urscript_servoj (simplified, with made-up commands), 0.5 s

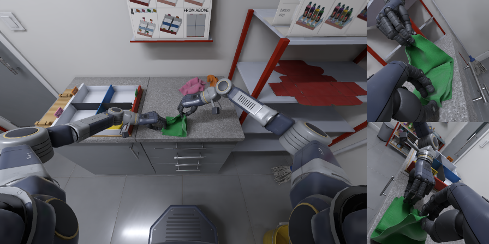R joints 29 67 -80 66 109 -57 -61, 556 -6 118, 4 27 -96, 11 96 27, 0, tips 17 46 122, 24 55 125, 6 53 124, -10 43 56, -22 42 51. L joints 43 70 -115 56 -13 52 70, 543 121 22, 9 -46 -88, -19 86 -47, 13, tips 16 -36 122, 23 -64 124, 6 -64 123, -10 -40 63, -21 -40 57. Torso joints 649. Base. Head 0 52. Camera 110 0 633, 61 0 -79, 0 -100 0
right: servoj([0.5023, 1.1772, -1.3899, 1.1556, 1.9075, -1.0009, -1.0724])
right: rq_move(255)
right: set_thumb([0.017, 0.046, 0.122])
right: set_index([0.024, 0.055, 0.125])
right: set_middle([0.006, 0.053, 0.124])
right: set_ring([-0.010, 0.043, 0.056])
right: set_little([-0.022, 0.042, 0.051])
left: servoj([0.7546, 1.2276, -2.0007, 0.9847, -0.2354, 0.9100, 1.2135])
left: rq_move(221)
left: set_thumb([0.016, -0.036, 0.122])
left: set_index([0.023, -0.064, 0.124])
left: set_middle([0.006, -0.064, 0.123])
left: set_ring([-0.010, -0.040, 0.063])
left: set_little([-0.021, -0.040, 0.057])
set_torso([0.649])
set_base([0.000, 0.000, 0.0000])
set_head([-0.0004, 0.9076])

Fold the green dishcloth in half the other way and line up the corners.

right: rq_move(253)
right: set_thumb([0.017, 0.059, 0.115])
right: set_index([0.022, 0.046, 0.121])
right: set_middle([0.005, 0.046, 0.120])
right: set_little([-0.021, 0.041, 0.051])
left: servoj([0.7554, 1.2009, -1.9861, 0.9790, -0.2302, 0.9146, 1.1901])
left: rq_move(233)
left: set_thumb([0.015, -0.036, 0.124])
left: set_index([0.024, -0.059, 0.125])
left: set_middle([0.006, -0.058, 0.125])
left: set_ring([-0.010, -0.040, 0.066])
left: set_little([-0.021, -0.039, 0.060])
set_base([0.000, 0.000, -0.0001])
